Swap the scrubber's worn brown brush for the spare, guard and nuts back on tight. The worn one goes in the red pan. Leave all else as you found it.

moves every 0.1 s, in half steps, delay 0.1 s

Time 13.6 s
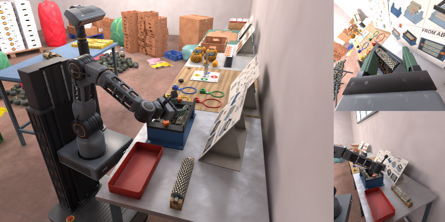C530 R516632489573526564555534424060e410587494

R512500567489468517500
R509502565487468515500
R505504564487470517500
R503506563485472517500
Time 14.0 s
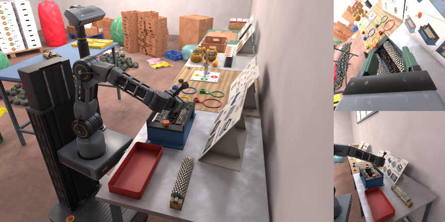C530 R519632504552539576568535436060e416588494

R503506563483472516500
R502506561481472516500
R500506561479474517500
R500506557477478517500
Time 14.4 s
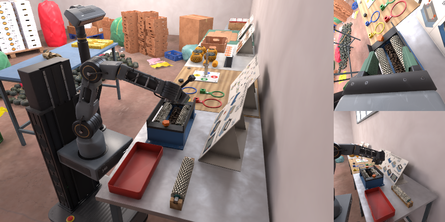C530 R519634518529555579576537447060e423590495

R500508557475478515500
R498508551474480514500
R498504541478486511500
R499502533481490508500
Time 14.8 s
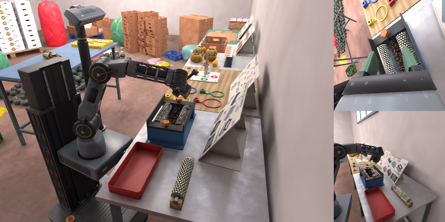C530 R519635530509571570580537452060e430592499

R498504529481490508500
R499506533479490506500
R500506541475490505500
R500506547469490506500
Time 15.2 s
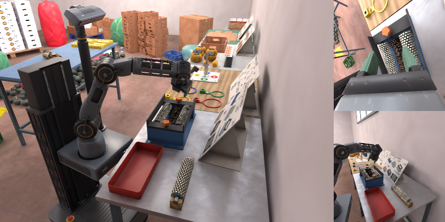C530 R519636537500581559581534453060e434594502

R500508551464492505500
R500508551464494501500
R500508551463496497500
R502508549464498495500
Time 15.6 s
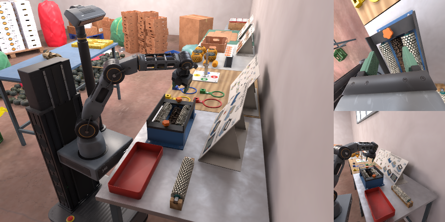C530 R519638548494593536583525450060e440597510

R501508547466500493500
R503510544468500492500
R501516536472500494500
R501526526479500496500
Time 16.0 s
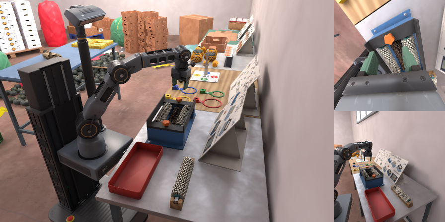C530 R519640558498599510584507447060e443602519

R501532514489500498500
R501530506496500499500
R500516498
R498504500
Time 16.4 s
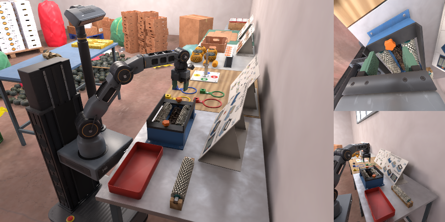C530 R519646562500600500584500446060e444604523

hold
hold
hold
R500504498500496500500
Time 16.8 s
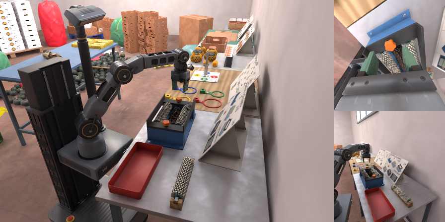C530 R519647562500600500584500446060e444604523

R499508496500490500500
R497512495500482500500
R494516493500474500500
R494518493500474500500
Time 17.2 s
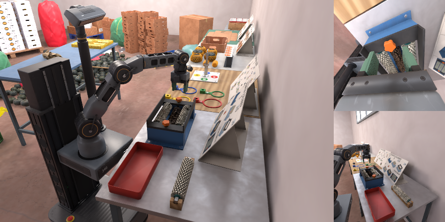C530 R519649561500600500589500455060e444603523

R495518495502476500500
R495524497502482500500
R497532496500490500490
R500542498
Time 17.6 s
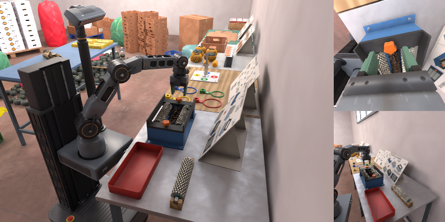C530 R518654560500600500595500470060e442602522

R500548500500498500486
R500542500
R500530500
R500516500
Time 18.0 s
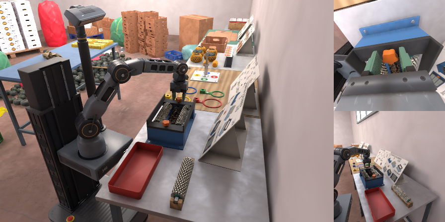C530 R518663560500600500596500471046e442602522

R500506500
hold
R500500500500500500460
R500500500500500500460
R500500498500500500460
hold
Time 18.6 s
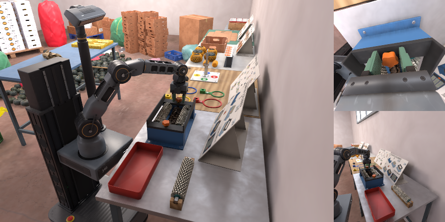C530 R518664560500600500596500471046e443603522

R500500500500500500460
R498500500500500500465
hold
hold
hold
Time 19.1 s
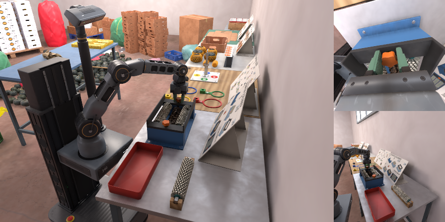C530 R518664560500600500596500471034e443602522

hold
R498500500500456500500
R498500500500410500500
R498500500500394500500
R498500500500394500500
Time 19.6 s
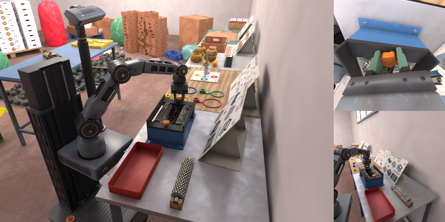C530 R518664560500600500599500514034e443602522

R500500502500394500500
R500500502500394502500
R500500502500392502500
R500500502500392502500
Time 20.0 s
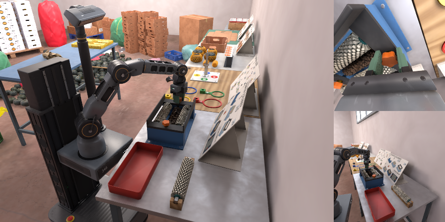C530 R518664560500600500559500580034e442602522

R500500502500392502500
R500500502500392502500
R501500504500394502500
R501500504500392502500
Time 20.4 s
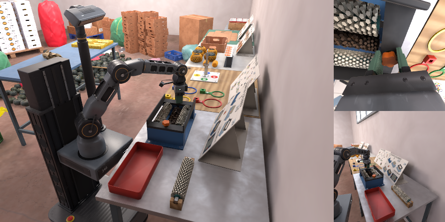C530 R518664560501600500483500598034e442602522

R501500504500392502500
R501500504500394502500
R501500504500392502500
R501500504500392502500
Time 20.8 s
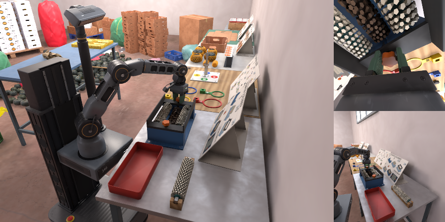C530 R518664560501600500417501556034e442602522

R499500504500392502500
R499500504500392502500
R499500504500392502500
R499500504500392502500
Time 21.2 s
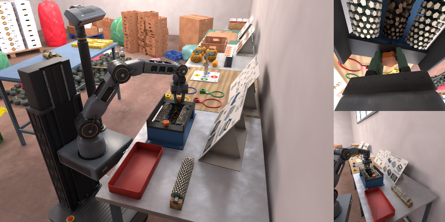C530 R518664560501600500402501479034e442602522

R499500504500392502500
R497500505500394502500
R497500505500392502500
R497500505500392502500
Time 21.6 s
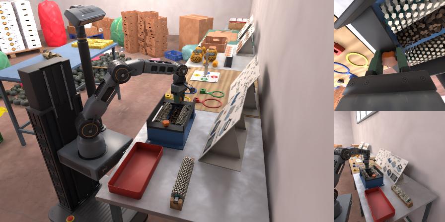C530 R518664560501600500448501415034e442602522

R497500505500392502500
R496500503500400502510
R496500503498438502509
R496500503498476502500
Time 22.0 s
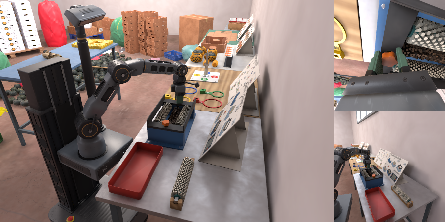C530 R518664560501600500520500402034e442602522

R500500498
R502498498500508500500
R500500500500544500500
R500500500500582500500
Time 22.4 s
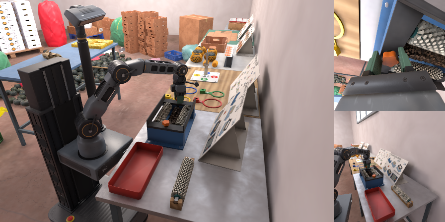C530 R518664560500600500518500402043e443603522

R500500498500600500500
R500500500500604500500
R500498500500602500500
R500500500500602500500
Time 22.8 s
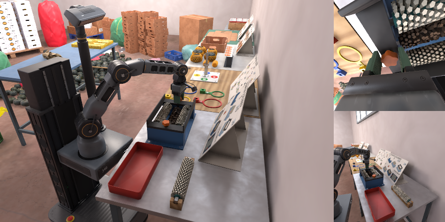C530 R518664560500600500447500415043e443602522

R500500500498602500500
R500500500498604500500
R500500500500604500500
R498500500500602498500
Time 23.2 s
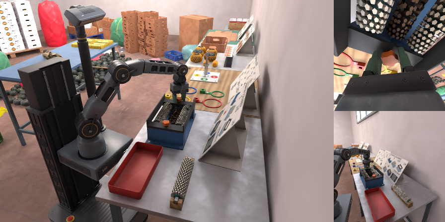C530 R518664560500600500403500476043e443603522

R498500500498602500500
R500500500500602500500
R502500500500602500500
R500498500500602500500
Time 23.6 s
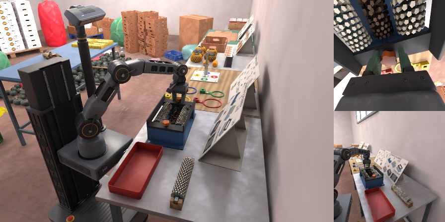C530 R518664560500600500414500550043e443602522

R500500500500602500500
R500500500500602500500
R500500500500602500500
R500500500498602500500
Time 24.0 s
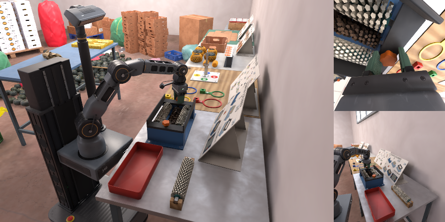C530 R518664560500600500473500596043e443602522

R500500500498602500500
R500500500500602500500
R498500498500602500500
R500498498500604500500
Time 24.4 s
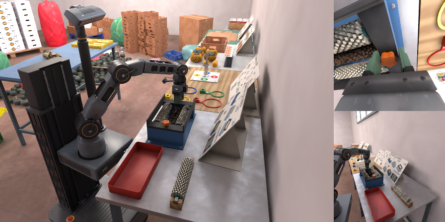C530 R518664560500600500548500588043e443603522

R500500500500602498500
R500500500500602498500
R500500500500604500500
R500500500500594500500
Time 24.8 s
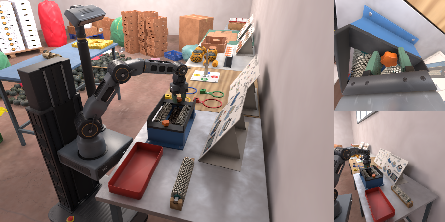C530 R518664560500600500596500529043e442602522

R500500500500558500500
R500498500500522500500
R500500500
R500500500500500500460
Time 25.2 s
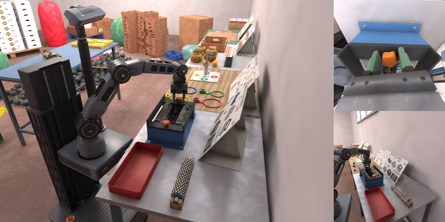C530 R518664560500600500600500492043e443602522

R500500500500498500460
R500500500500498500460
R500500500500500500500
R500500500500500500463
hold
